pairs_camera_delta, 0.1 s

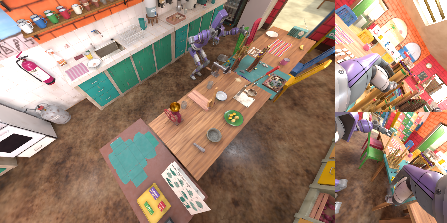R 731 -1049 1739, 5 46 89, 99 -12 1, 14, tips 15 26 124, 15 68 125, 6 44 74, -10 40 66. L 1311 -1262 1858, -45 81 -37, -89 -35 30, 15, tips 15 -31 124, 21 -61 125, 4 -61 125, -12 -59 122. Base. Camera 2131, -5 -46 -89

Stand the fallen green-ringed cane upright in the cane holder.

R: position x=+0 y=+0 z=+0 | L: position x=+38 y=+23 z=-7 rotation rx=+0.0 ry=-0.3 rz=-0.6 grip=-15 thumb thumb_x=+0 thumb_y=-19 thumb_z=-6 index index_x=-1 index_y=+10 index_z=-3 middle middle_x=+0 middle_y=+7 middle_z=-3 ring ring_x=+0 ring_y=+3 ring_z=-1 | base forward=+0 left=+0 turn_left=+0.0
